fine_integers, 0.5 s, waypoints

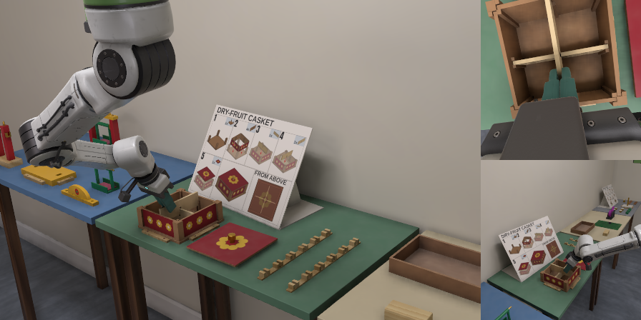R 672 435 74, 47 4 -88, 7 -100 0, 5. Base. Camera -265 -908 810, 63 69 -35, 72 -69 -6
67231,43544,7420,-30294,-1135,-7518,500,0,0,0

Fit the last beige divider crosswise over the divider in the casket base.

67195,43554,6301,-30293,-1138,-7524,0,0,17,0
